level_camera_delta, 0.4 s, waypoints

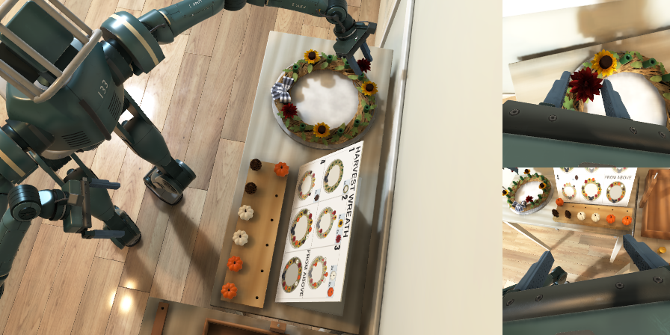R -341 1210 363, 75 65 12, 18 -3 -98, 110. L 320 1445 897, 48 80 -37, -62 0 -79, 50. Base. Camera 2336, -2 93 36, 100 2 0

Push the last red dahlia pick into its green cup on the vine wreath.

R500500500 L504527498500500500494 B500500500
